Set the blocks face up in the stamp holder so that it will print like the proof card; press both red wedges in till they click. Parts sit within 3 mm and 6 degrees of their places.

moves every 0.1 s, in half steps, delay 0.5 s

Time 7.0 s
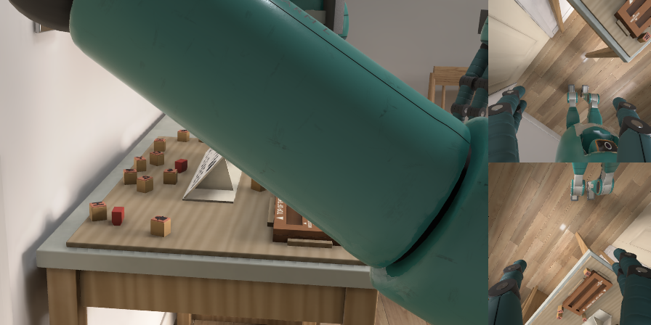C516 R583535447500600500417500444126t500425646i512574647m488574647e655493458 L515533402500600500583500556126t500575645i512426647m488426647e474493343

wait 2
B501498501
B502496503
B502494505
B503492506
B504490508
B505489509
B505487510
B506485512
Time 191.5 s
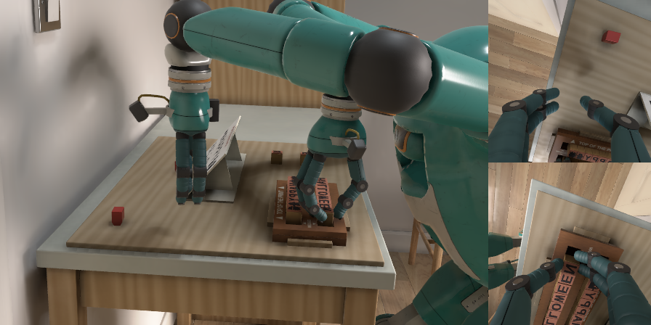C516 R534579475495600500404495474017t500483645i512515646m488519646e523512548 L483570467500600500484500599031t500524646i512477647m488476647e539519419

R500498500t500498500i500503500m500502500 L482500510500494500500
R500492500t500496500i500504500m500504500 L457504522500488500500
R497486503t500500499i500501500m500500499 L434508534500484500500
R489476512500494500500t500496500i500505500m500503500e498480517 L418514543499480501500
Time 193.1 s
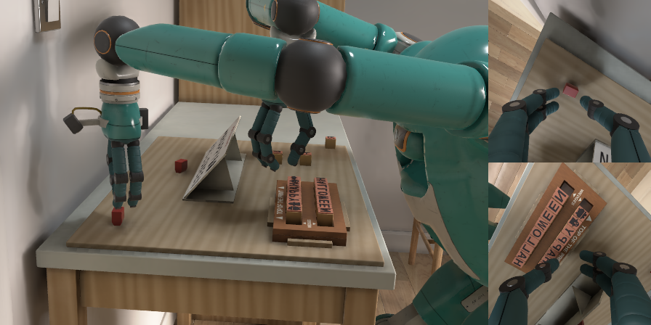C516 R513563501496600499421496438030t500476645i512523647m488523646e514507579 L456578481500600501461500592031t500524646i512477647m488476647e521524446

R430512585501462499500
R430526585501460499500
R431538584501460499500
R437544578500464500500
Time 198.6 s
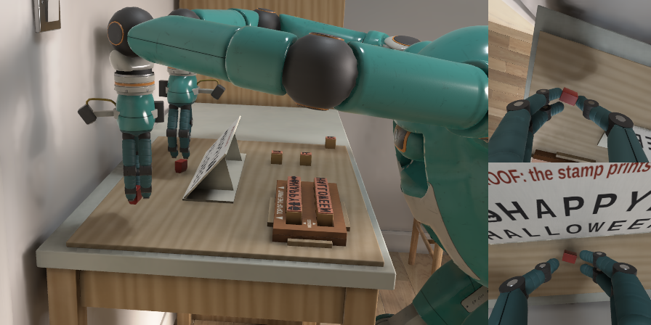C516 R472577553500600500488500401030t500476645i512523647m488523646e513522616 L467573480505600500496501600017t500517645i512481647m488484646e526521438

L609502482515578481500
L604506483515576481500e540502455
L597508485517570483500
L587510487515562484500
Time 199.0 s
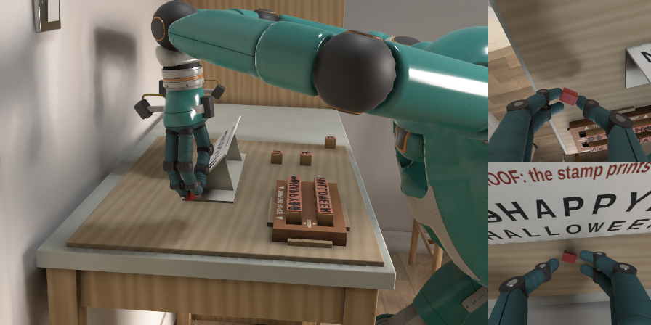C516 R472577553500600500488500401030t500476645i512523647m488523646e513523616 L490571476515599498551494586017t500517645i512481647m488484646e534520425

L561510492511542488500
L534506496507522493500
L513504498504510496500
hold
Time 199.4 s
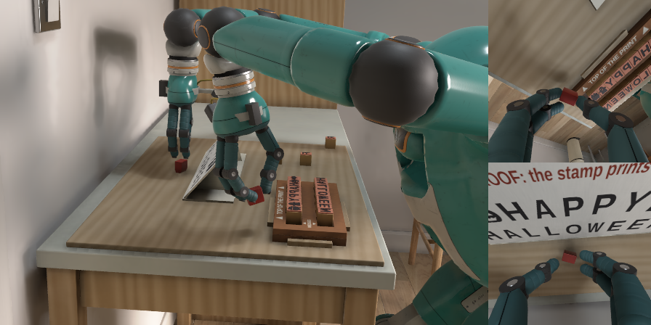C516 R472577553500600500488500401030t500476645i512523647m488523646e513522616 L510571473525597497584480550017t500517645i512481647m488484646e540521417

L500500500
hold
hold
hold
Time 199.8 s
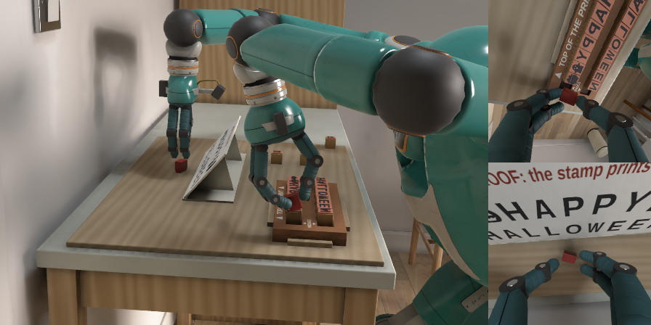C516 R472577553500600500488500401030t500476645i512523647m488523646e513522615 L522573471530595497593471523017t500517645i512481647m488484646e546523412

hold
R506510500500502500500 L503512500500492500500
R508520500500504500500 L504522501500486500500
R506524500 L503522500499490501500
R501522501 L500518500
R501518501 L499512499
R500512500t500504500i500496500m500497500 L497508500
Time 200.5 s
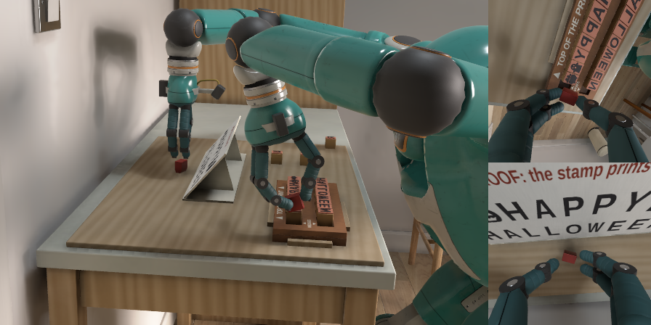C516 R472577553500600500488500401030t500476645i512523647m488523646e513522615 L522573471531595497593471523017t500517645i512481647m488484646e546523412

R500508500i500495500m500496500 L494504500501500501500
Rt500505500i500495500m500496500 L494502500502500504500
R500502500t500504500i500495500m500496500 L499500501502500513500
Rt500504500m500496500 L504500501502500524500
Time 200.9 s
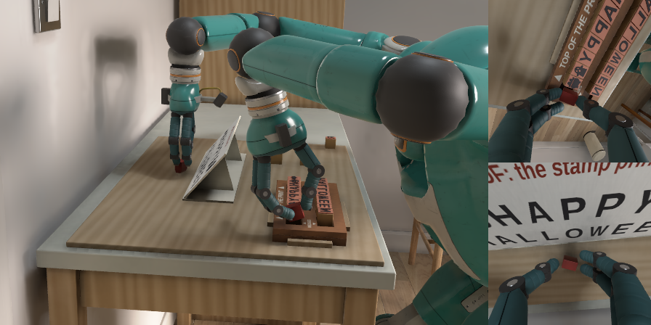C516 R474581553500600500487500401030t500476645i512523647m488523646e513524616 L523577471530595498591471529017t500517645i512481647m488484646e547524411

Rm500499500 L508502500504500531500
Rt500502499i500499499m500498499 L510504498505500532500
R500496500t500504499i500498499m500496499 L508506500503500528500
R500492500t500503499 L508508500502500521500
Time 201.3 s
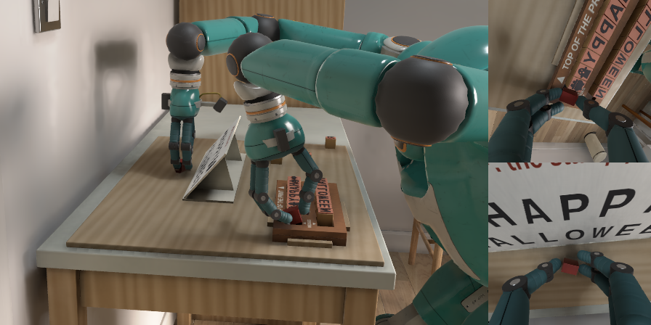C516 R474583553500600500487500401022t500480645i512518647m488520646e513525616 L522578471528596499592473529017t500517645i512481647m488484646e547524410

R500486500 L506508500
R500482500i500499500 L504506498
R500486500
hold
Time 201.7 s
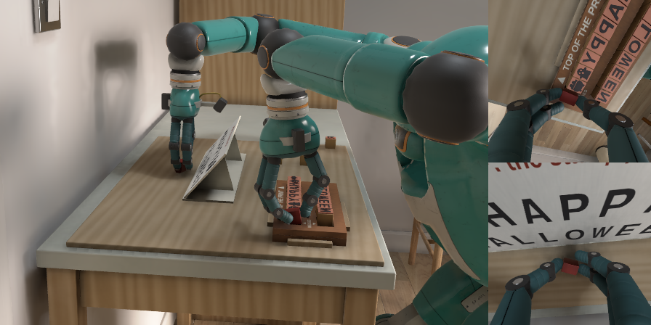C516 R474583553500600500487500401018t500482645i512515646m488519646e513525616 L523579471506600501596494529017t500517645i512481647m488484646e555522405

hold
hold
L503504500t500499500i500503499
L503506500t500499500i500501500
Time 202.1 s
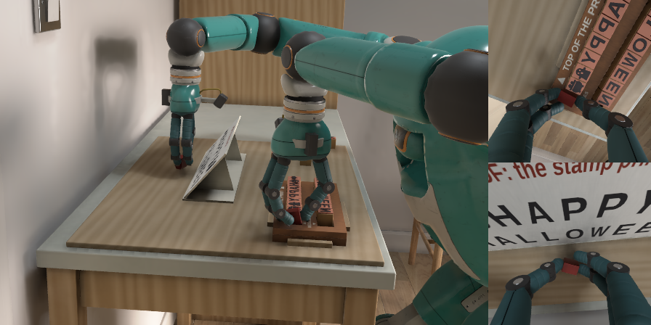C516 R474580553500600500487500401017t500483645i512514646m488519647e513524616 L523580471499600502596500529017t500516645i512480647m488484646e557522404

L503504500t500502500i500499500m500498500
L501498499t500503500i500497500m500497500
L501492499t500505500i500496500m500495500
L500484500499500501500m500497500e501488501
L496478502496500510500t500504500i500500499m500497500e501486501
L490476502492500517500t500503500e497484506
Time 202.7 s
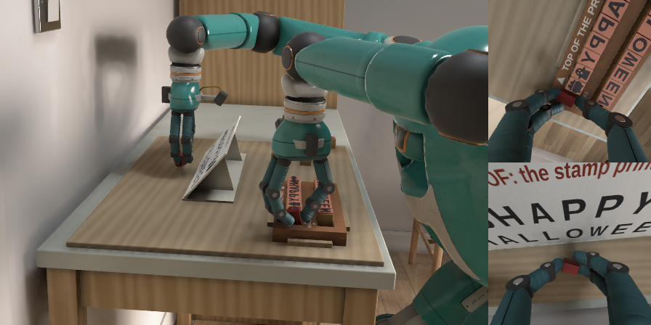C516 R474580553500600500487500401017t500483645i512514646m488519647e513524616 L523580471499600502596500529017t500516645i512479647m488484646e557522404

L477482501491500521500i500502500m500498501
L469490501492500520500i500501500
L475500501495500511500
L486506500
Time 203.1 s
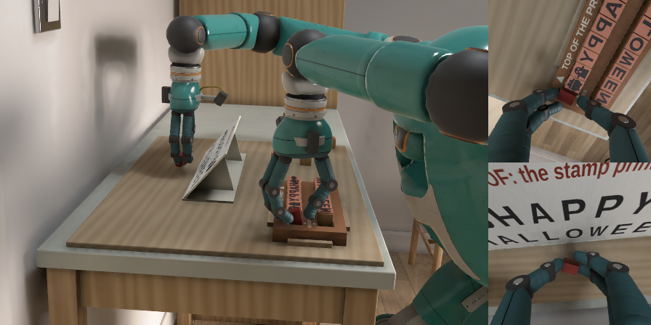C516 R474580553500600500487500401017t500483645i512514646m488519647e513524616 L523578471498600501596501529026t500521645i512475647m488480646e558520404

L494512500
L496518499t500498500
L496524499
L494528497t500498501
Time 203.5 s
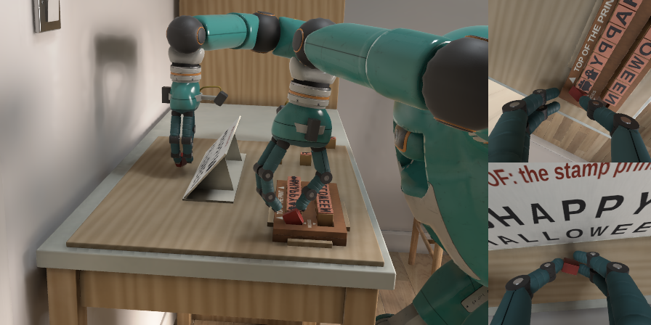C516 R474580553500600500487500401017t500483645i512514646m488519647e513524616 L518575471484599495595517528029t500523645i512477647m488478647e556519405

L491528497t500495501
R496502499 L491530497t500494501
L490526496499498504500t500492500
Lt500491500
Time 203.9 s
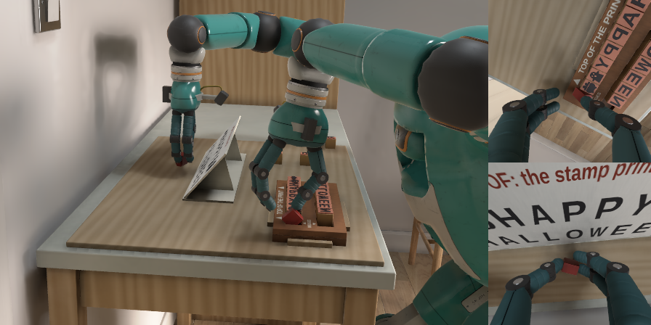C516 R474580553500600500487500401017t500483645i512514646m488519647e513524616 L518575472484599495595517528030t500525645i512477647m488478647e555520406

Lt500490500
Lt500489500
L486524498t500489499
L486528498t500488499
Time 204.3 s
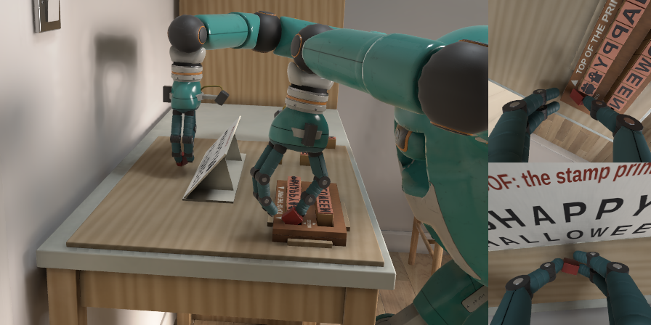C516 R474580553500600500487500401017t500483645i512514646m488519647e513524616 L519577472485599495595515527034t500529646i512477647m488478647e555521405

L486534498
Lt500488499
Lt500488499
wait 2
Lt500488499
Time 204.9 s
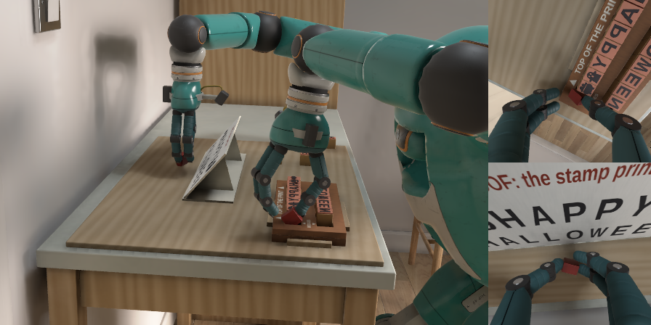C516 R474580553500600500487500401017t500483645i512514646m488519647e513524616 L519577472486599496595515528032t500527646i512477647m488478647e555521405

hold
hold
hold
Lt500488499
L482532496
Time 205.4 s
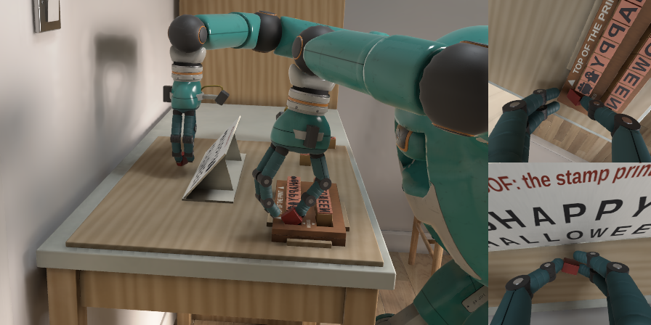C516 R474580553500600500487500401017t500483645i512514646m488519647e513524616 L520577472486599496595515527030t500525645i512477647m488478647e555521405

L480536495
L480540495
Lt500488500
L493504499500500500500t500489500m500499500
hold
Lt500494499
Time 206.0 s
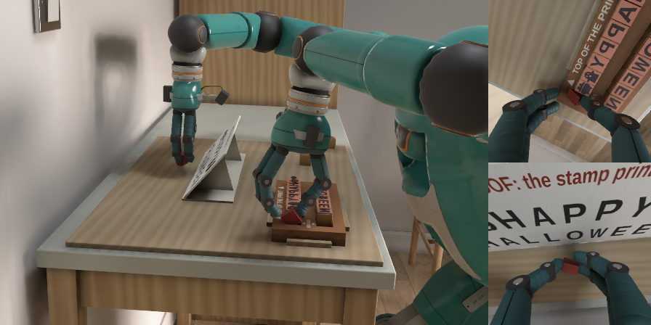C516 R474580553500600500487500401017t500483645i512514646m488519647e513524616 L520577472486599496595514527029t500524645i512477647m488478647e555521405

Lt500496499
Lt500498499
Lt500500499
L497504500500500500500t500501499
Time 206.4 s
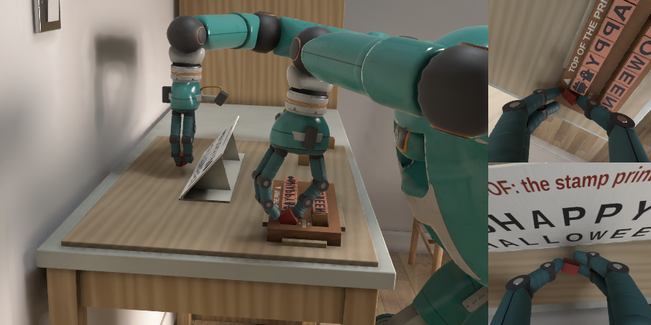C516 R474580553500600500487500401017t500483645i512514646m488519647e513524616 L519577472488599497595513527024t500519646i512477647m488477647e555521405

Lt500502500
Lt500502500
Lt500503500
Lt500503500
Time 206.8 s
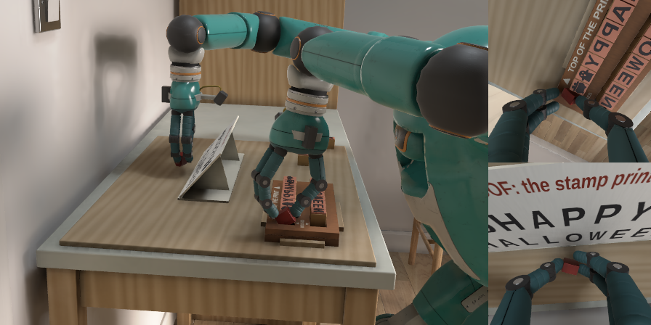C516 R474580553500600500487500401017t500483645i512514646m488519647e513524616 L519578472487599496595514527024t500518646i512477647m488477647e555521405

L500500500t500503500
Lt500503500
hold
hold
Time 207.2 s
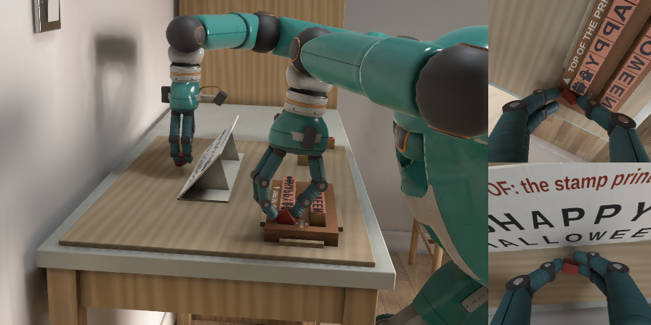C516 R474580553500600500487500401017t500483645i512514646m488519647e513524616 L519578472487599496595514527026t500520645i512477647m488477647e555521405

L500498500501500496500
L500494500501502490500
L499496499500502483500
L496500499499502477500
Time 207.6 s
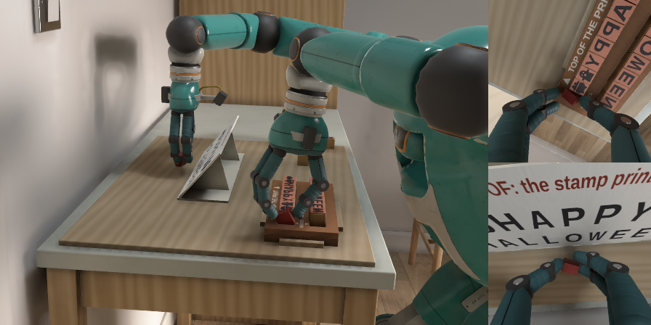C516 R474580553500600500487500401017t500483645i512514646m488519647e513524616 L519578472487599496595514527030t500524645i512477647m488477647e555521405

L494502500501504476500
L496504499499504475500
L496504499499504475500
L494504500501504476500
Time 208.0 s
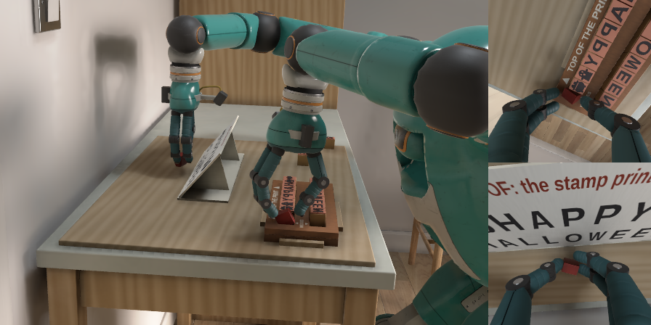C516 R474580553500600500487500401017t500483645i512514646m488519647e513524616 L519577472493600497596507526030t500524645i512477647m488477647e554521406

L494502500501504476500
L496502499499502477500
L497502500498502484500
hold
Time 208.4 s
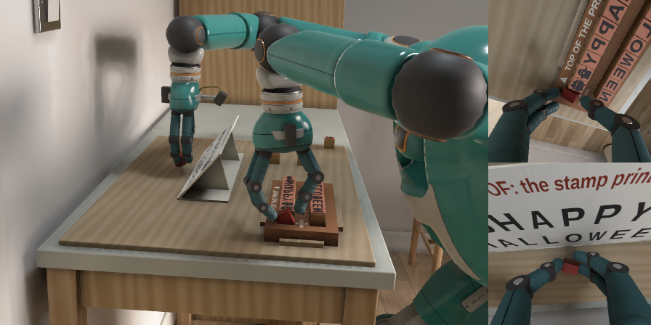C516 R474580553500600500487500401017t500483645i512514646m488519647e513524616 L518578472510599497597491524030t500525645i512477647m488477647e550523408

hold
hold
hold
hold
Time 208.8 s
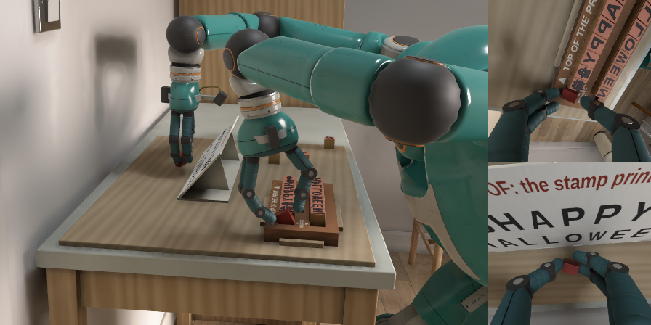C516 R474580553500600500487500401017t500483645i512514646m488519647e513524616 L518578471527596497594475522030t500525645i512477647m488477647e545525412

hold
L500500500500498497500t500496500i500505500m500505500
L499502499501498496500
Lt500496500i500505500m500505500
Lt500496500i500505500m500505500
L499502501t500496500i500504500m500504500
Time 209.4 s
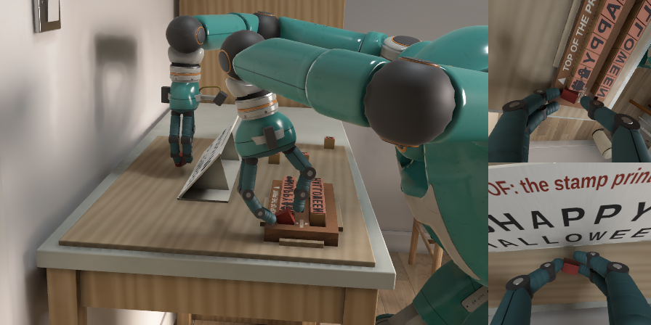C516 R474580553500600500487500401017t500483645i512514646m488519647e513524616 L518578472528596496594474521030t500525645i512477647m488477647e544526413

Lt500498500i500501500m500503500
Lt500498499i500503499m500501499
Lt500495498i500505498m500503499
Lt500496498i500504498m500501499
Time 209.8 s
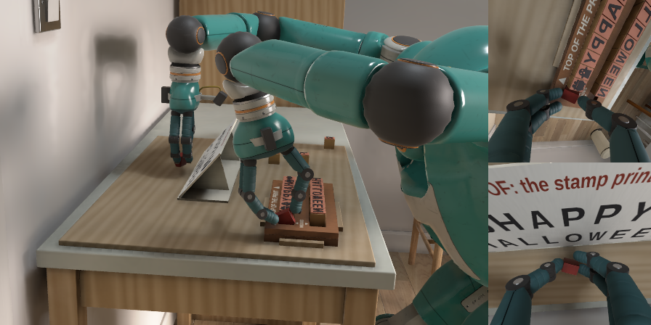C516 R474580553500600500487500401017t500483645i512514646m488519647e513524616 L518578471530595497593472522020t500520645i512482647m488483647e544526413

Lt500496499i500505498m500502499
L500500500500500506500
L500498500500500511500m500501500
L501496499502500518500i500505499e521482487
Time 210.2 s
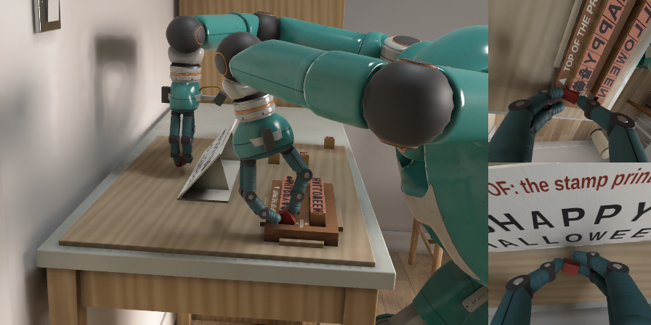C516 R474580553500600500487500401017t500483645i512514646m488519647e513524616 L518578472530595497593472522017t500519645i512483647m488486646e544526413

L503496500503500523500t500496499
L504496498503500525500t500496499m500501500
L504496498502500527500t500497499i500503499
L506498500502500527500t500498500
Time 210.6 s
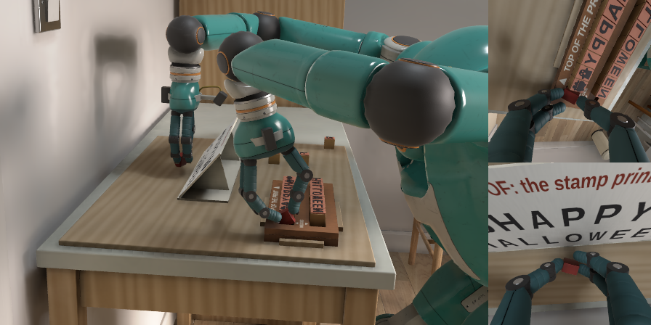C516 R474580553500600500487500401017t500483645i512514646m488519647e513524616 L517578472527596497594474522016t500518645i512484646m488487645e544526413

L507502498503500528500t500498500
L507504498503500528500t500497500i500501500m500501500
L507504498503500523500t500496499i500502500m500502500
Lt500500501i500497501m500497501
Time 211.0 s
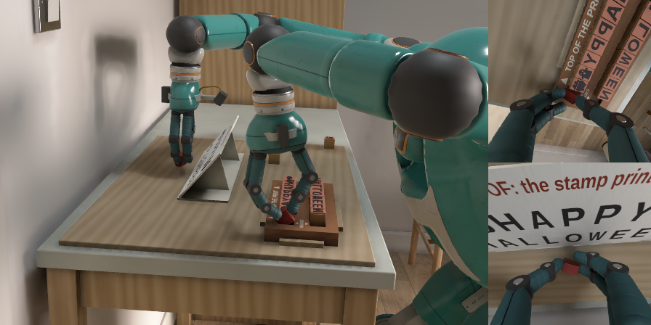C516 R474580553500600500487500401017t500483645i512514646m488519647e513524616 L518577471510599499597490521012t500516645i512486646m488488645e549523409

L499502499500500503500
L497502500t500501501
L499502499500500500500
hold
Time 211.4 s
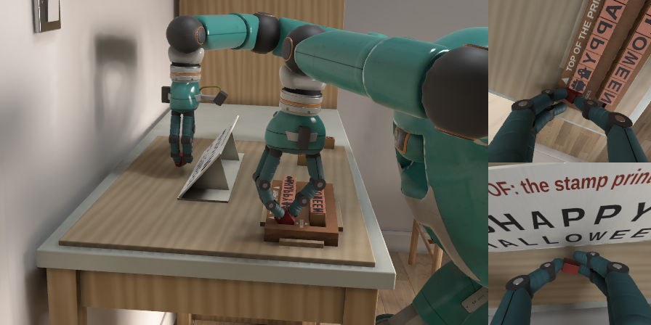C516 R474580553500600500487500401017t500483645i512514646m488519647e513524616 L519577471490599501597510521009t500515645i512489645m488489645e557521405

hold
L500500500
hold
hold
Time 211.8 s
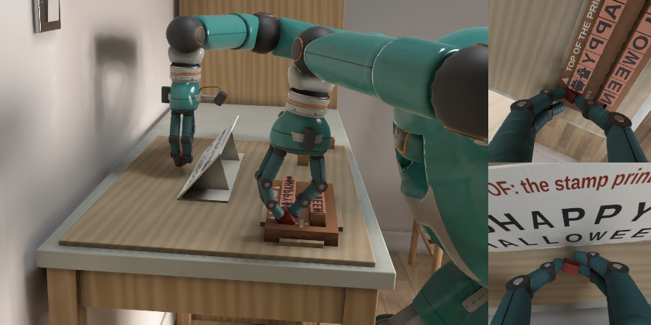C516 R474580553500600500487500401017t500483645i512514646m488519647e513524616 L519577471486599501597513521012t500516646i512486646m488486646e559521403

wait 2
L499500499t500502500i500498500m500498500
L499498499500500497500t500510500i500491500m500491500
L496498499498500487500t500511499
L493500502497500475500t500507499
L493502502496500469500t500502500
L493504502498500468500t500499500
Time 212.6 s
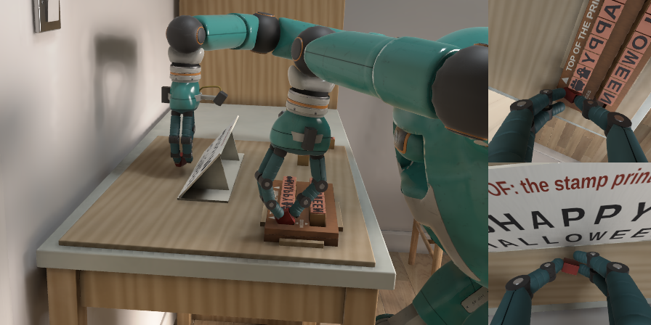C516 R474580553500600500487500401017t500483645i512514646m488519647e513524616 L519577471487599501597513521014t500516646i512486646m488485646e559521403

L494504500496500469500
L494506500497500472500t500499500
L496506502498500479500
L499506501498500484500
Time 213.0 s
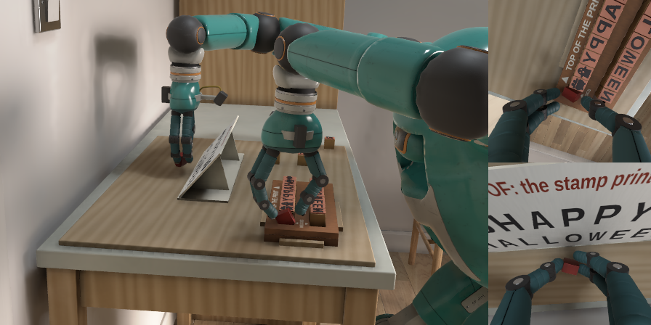C516 R474580553500600500487500401017t500483645i512514646m488519647e513524616 L518577471502600500598498521031t500526645i512477646m488477646e553522406

L500504500
hold
hold
Lt500496500i500504500m500504500
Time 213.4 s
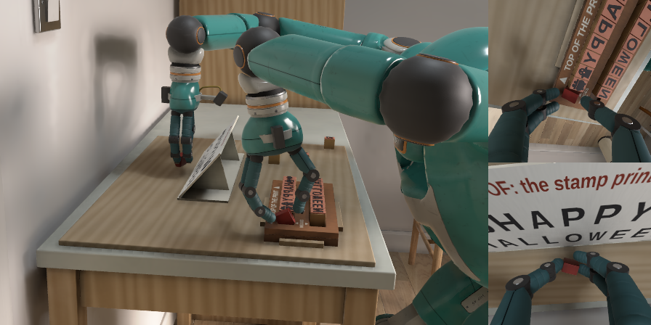C516 R474580553500600500487500401017t500483645i512514646m488519647e513524616 L518578471523597498595478522030t500525645i512477646m488477646e546525411

L500502500
Lt500496500i500504500m500504500
L500500500499500499500t500496500i500504500m500504500
L500500500t500496500i500504500m500504500
Lt500499500i500501500m500501500
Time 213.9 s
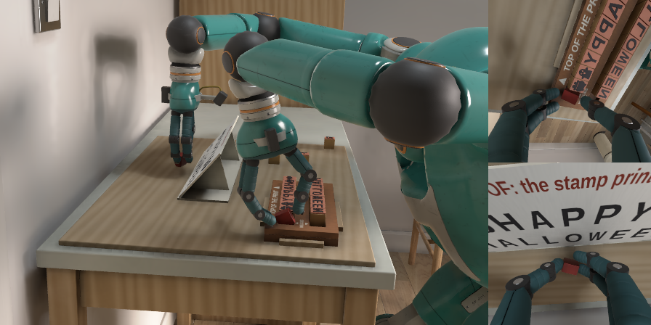C516 R474580553500600500487500401017t500483645i512514646m488519647e513524616 L518579471526597498594476522029t500524645i512478646m488478646e545526412

Lt500497499i500502499m500501499
hold
Lt500495499i500504499m500502500
Lm500502500
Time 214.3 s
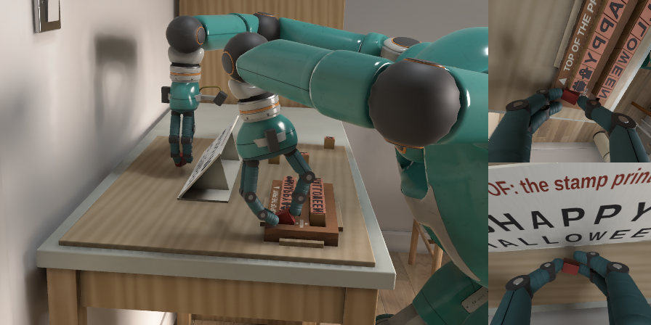C516 R474580553500600500487500401017t500483645i512514646m488519647e513524616 L518579471526596497594475522020t500519645i512482647m488483646e545526412

L499502499t500496499
hold
hold
hold
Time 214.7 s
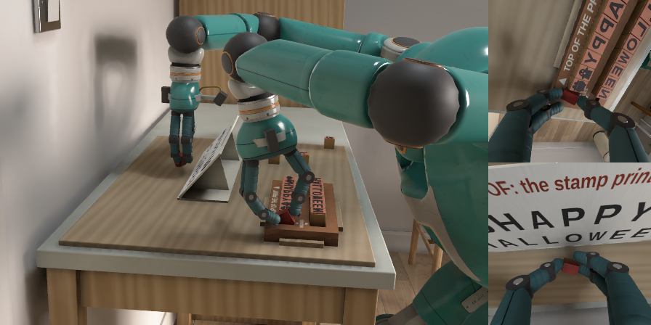C516 R474580553500600500487500401017t500483645i512514646m488519647e513524616 L518579471526596497594475522019t500519645i512482646m488484646e545526412

hold
L500502500
hold
L500498500
L500496500
L500492500
L500488500
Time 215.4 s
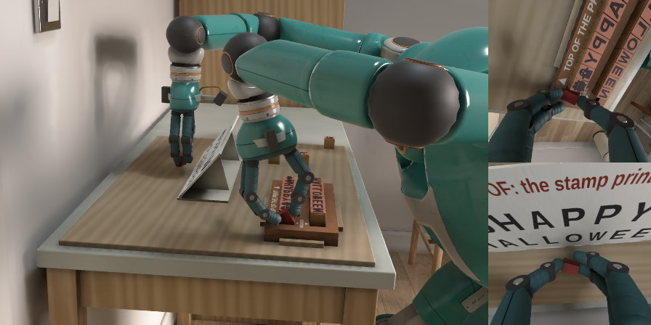C516 R474580553500600500487500401017t500483645i512514646m488519647e513524616 L518579471526596497594475522018t500519645i512482646m488485646e545526412

L500486500
L500482500
L500480500
L500480500
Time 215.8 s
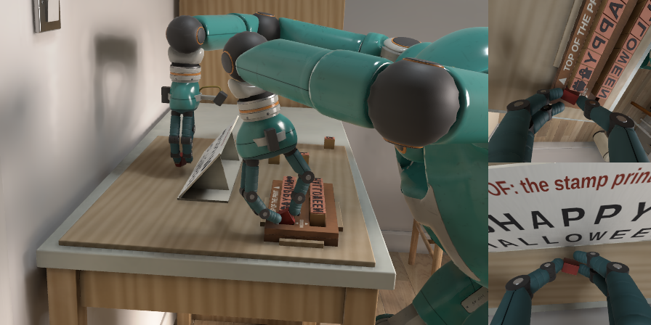C516 R474580553500600500487500401017t500483645i512514646m488519647e513524616 L518578471526596497594475522018t500518645i512482647m488485646e545525412

L500484500e501488501
L500488500
hold
hold
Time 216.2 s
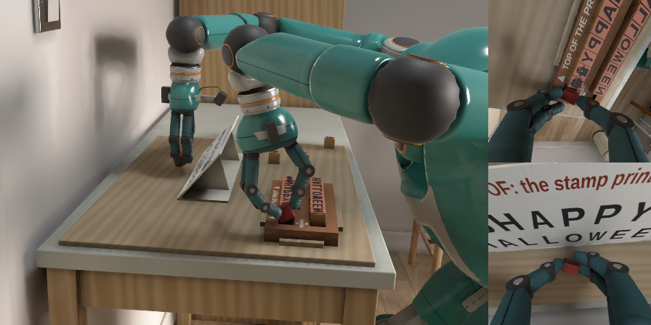C516 R474580553500600500487500401017t500483645i512514646m488519647e513524616 L518575471526597497594475522018t500518645i512482647m488485646e545524412

hold
hold
hold
hold
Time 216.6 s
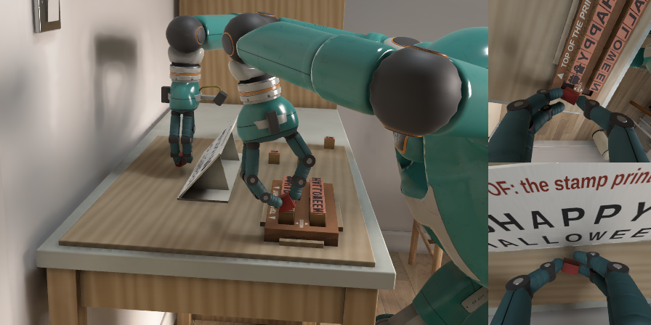C516 R474580553500600500487500401017t500483645i512514646m488519647e513524616 L518572471526597497594475522018t500518645i512482647m488485646e545522412

hold
L496500502499494501500
L490500502493482504500
L482498502483460509500
L472498503476438513500
L466498506472422518500
L462500505471414522500e481484523
L461502507474410525500e482480524
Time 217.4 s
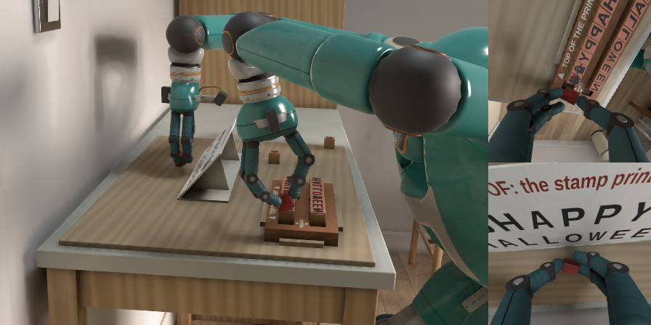C516 R474580553500600500487500401017t500483645i512514646m488519647e513524616 L517572471525597496593477528018t500518645i512482647m488485646e545522413

L461504507474410527500
L461506507477410530500
L461508507479412530500
L463510504482416530500
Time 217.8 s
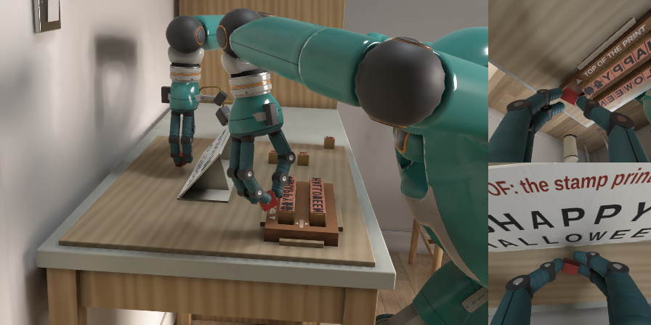C516 R474580553500600500487500401017t500483645i512514646m488519647e513524616 L511572472519598490572493569018t500518645i512482647m488485646e542521416

L469512504487426529500
L477522503491450521500e490498513
L487532502496472513500
L496532502497488506500
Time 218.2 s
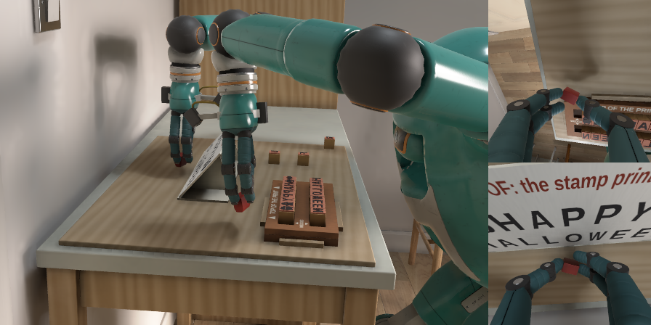C516 R474580553500600500487500401017t500483645i512514646m488519647e513524616 L502573473508598481513518597018t500518645i512482647m488485646e537518421

L500526500
L500520500
L500514500
L500510500
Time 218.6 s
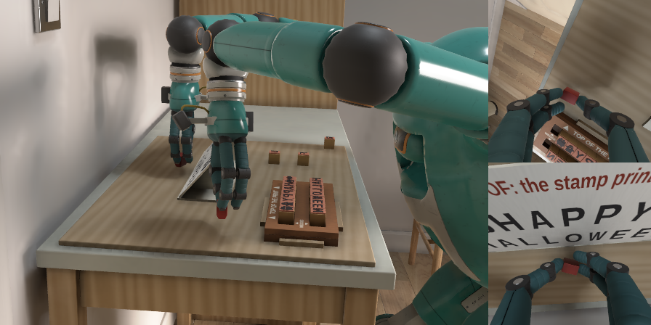C516 R474580553500600500487500401017t500483645i512514646m488519647e513525616 L496578474502597474464525590018t500518645i512482647m488485646e534518426

L500506500t500497499
Lt500499500i500501500
Lt500501500i500499500m500499500
Lt500502500i500498500m500497500
